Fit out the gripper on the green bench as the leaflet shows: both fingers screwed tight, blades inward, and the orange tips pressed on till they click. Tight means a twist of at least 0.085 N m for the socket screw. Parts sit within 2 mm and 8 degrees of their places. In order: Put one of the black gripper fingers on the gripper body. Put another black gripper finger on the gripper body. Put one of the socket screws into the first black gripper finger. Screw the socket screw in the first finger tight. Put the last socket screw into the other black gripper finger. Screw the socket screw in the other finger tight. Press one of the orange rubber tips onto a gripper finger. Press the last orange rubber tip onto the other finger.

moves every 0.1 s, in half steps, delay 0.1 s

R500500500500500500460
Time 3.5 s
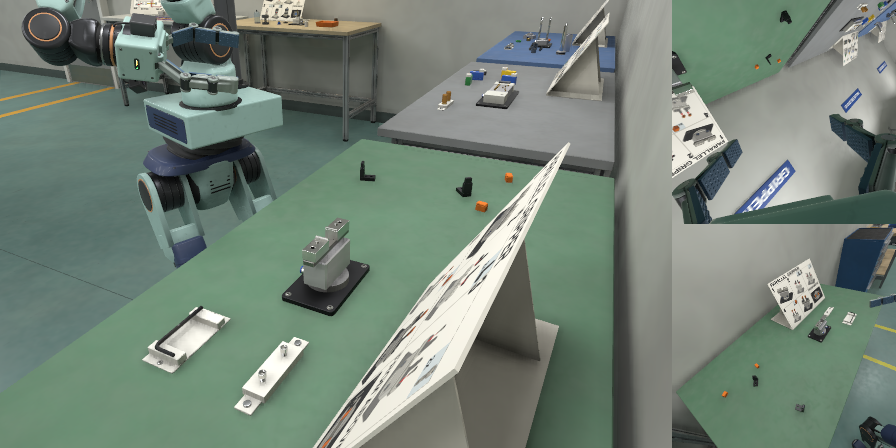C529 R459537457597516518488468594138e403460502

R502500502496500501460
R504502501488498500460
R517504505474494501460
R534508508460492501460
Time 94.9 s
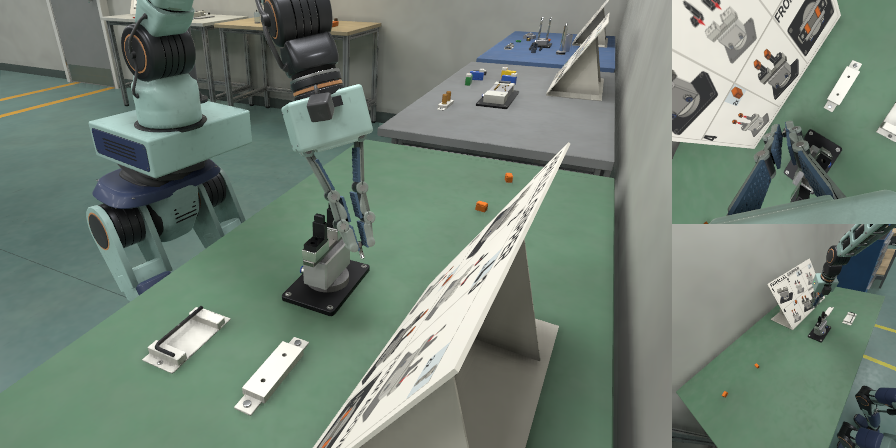C529 R507579386526593473407518469009e450465467

R485492509511508506500
R469484520520514513500
R452476529528520520500
R443476534531522525500
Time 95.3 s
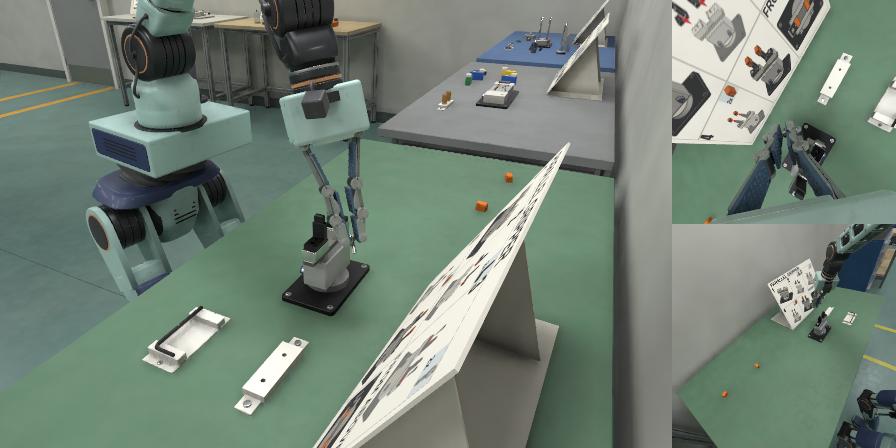C529 R502576389518597482403514478009e452465468

R445482534529522525500
R461496523522518519500
R478510514512510512500
R489520506507506507500
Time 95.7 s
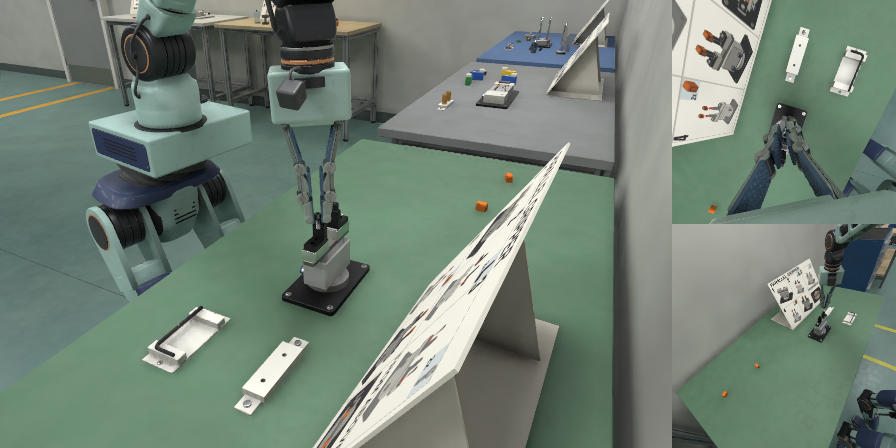C529 R492574395502600498400502494009e454467467

R498520500
R500514500
hold
hold
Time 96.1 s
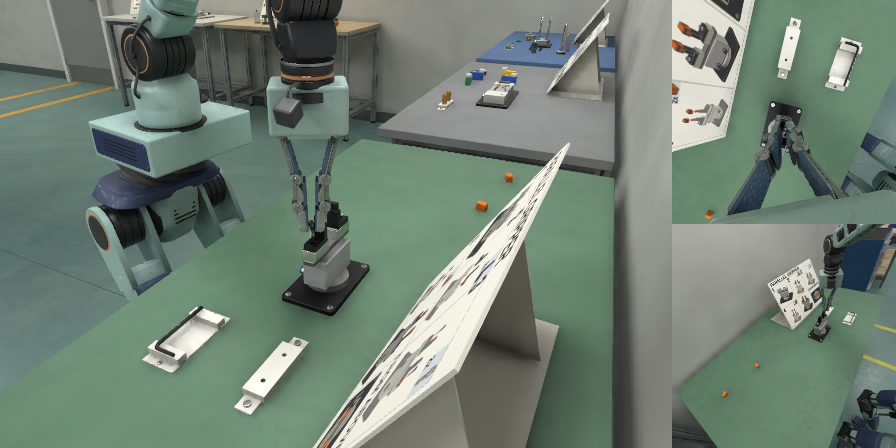C529 R491577395500600500400500495009e456469466

hold
hold
R500502498
R500506498
R502510498500498502500
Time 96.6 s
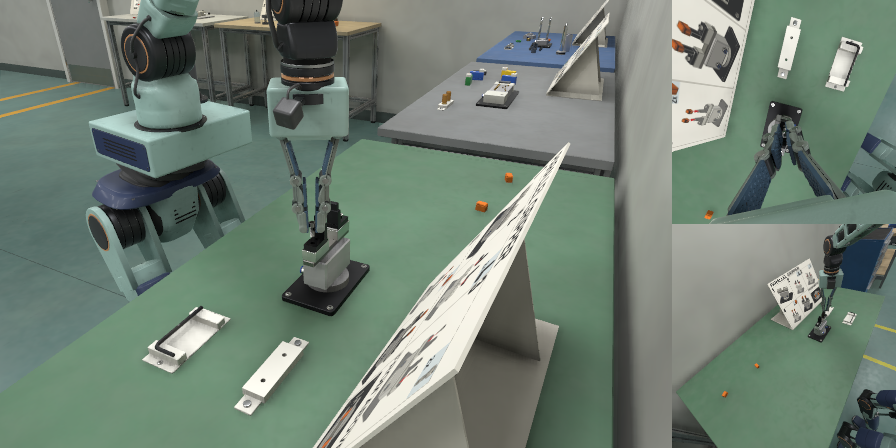C529 R491578395500600500400500495009e456469465

R502510500
R502510500
R500510500
R500508500
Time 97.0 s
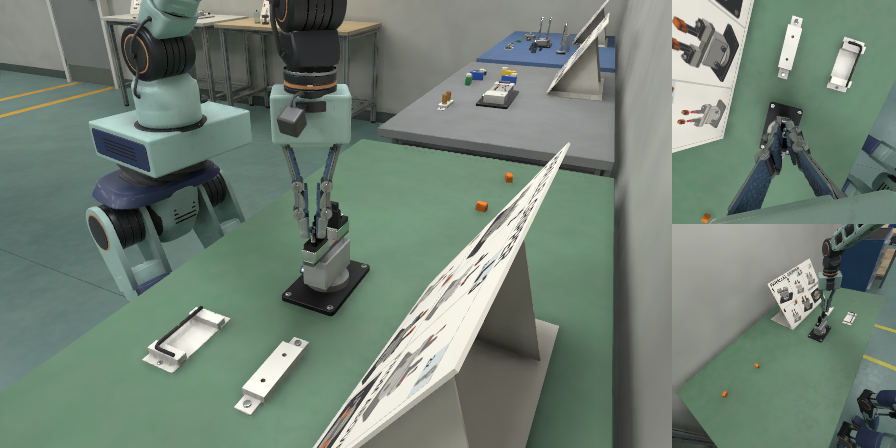C529 R492580395499600500400499494009e457470465

R500508500
R500510500
R500510500
R500508500
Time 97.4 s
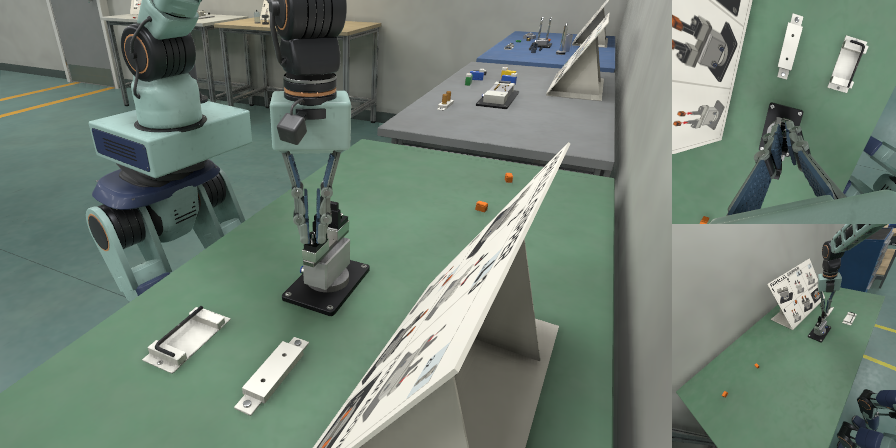C529 R492582395499600500400499494009e457471464

R500508500
R500510500
R500508500
hold
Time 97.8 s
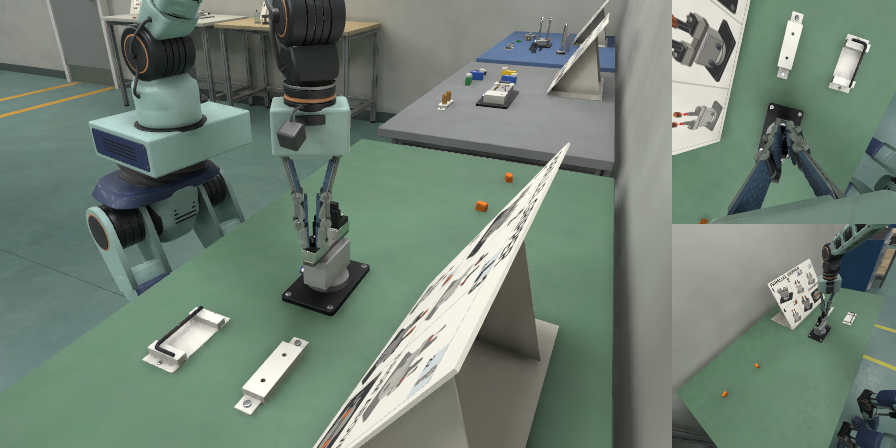C529 R491583395499600500400499494009e458471464

R502506500
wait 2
R498506500498538500500
R496506501498576500500
R494506501500590500500
R494506503500592500500
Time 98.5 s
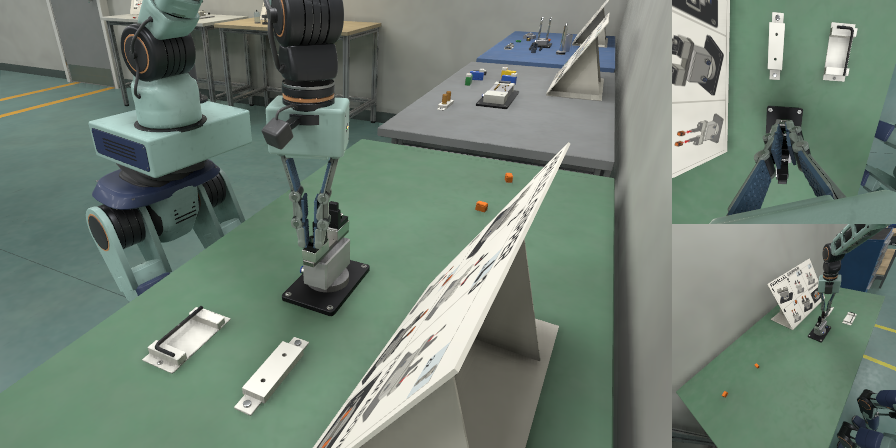C529 R491583395500600500404500530009e460472466

R497506505498592500500
R497506505498590500500
R497506505500590500500
R499504504500578502506
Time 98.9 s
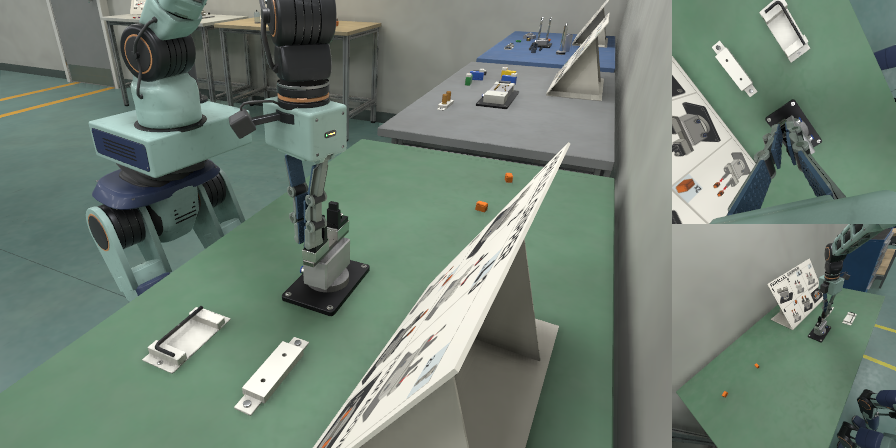C529 R490583396500600500444501583009e464472469

R500504502500508502500
R504502497500432502500
R505502495500396500500e483494483
R507502495502390500500
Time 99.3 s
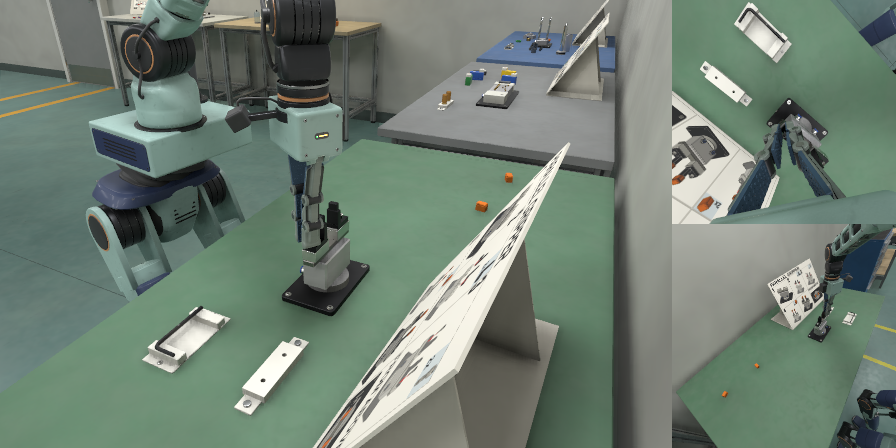C529 R490583396499600500435500576009e462472468

R508502497502388500500
R506500497500388500500
R506498499500388500500
R506498501502406500492
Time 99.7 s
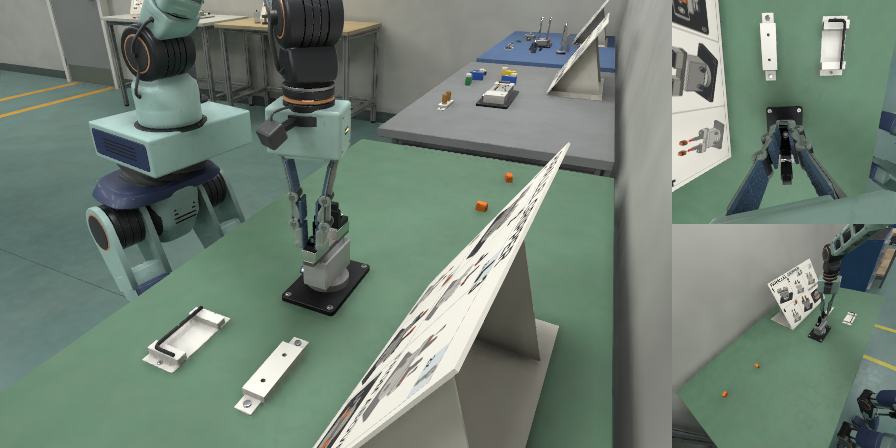C529 R491584395499600500400499502015e457471464

R502500498502482500500
R496500499500566500500
R494500501498604500500
R494500503498610500500
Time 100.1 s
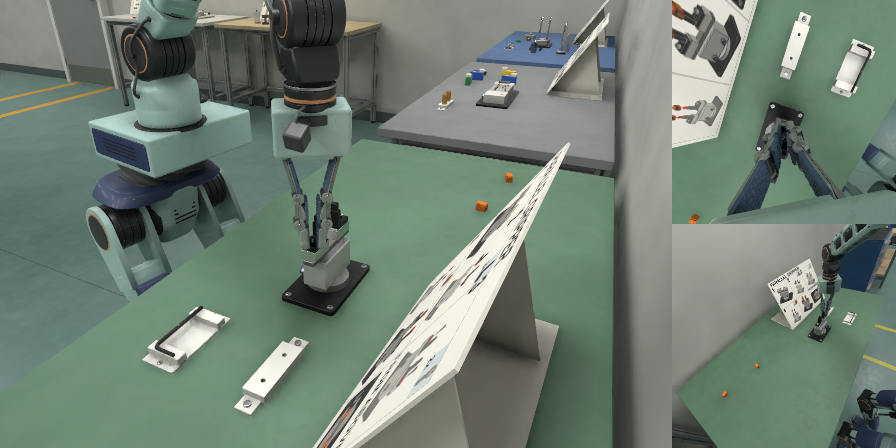C529 R491584395500600500400499507009e459471465

R495500505498612500497
R495500505498610500500
R497500507498610500500e531512525
R497500507500594500506
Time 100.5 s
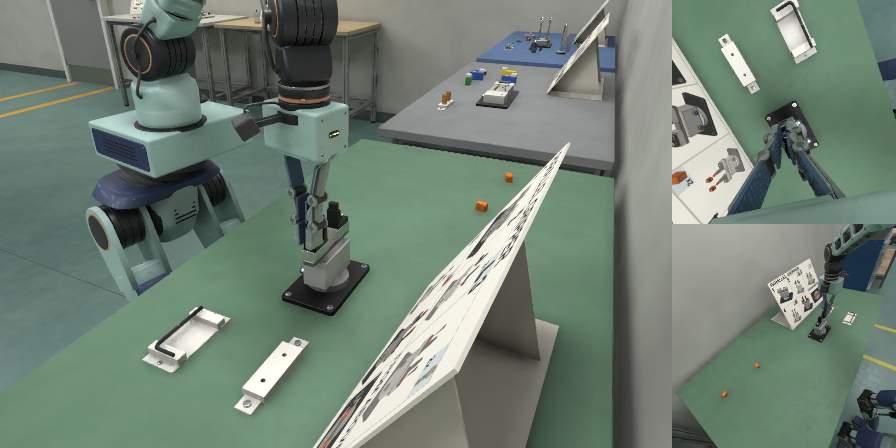C529 R490584396500600500439500579009e464473470

R500500502500518500500
R501500496500434502500
R503500493500396500500
R505500495502390500500
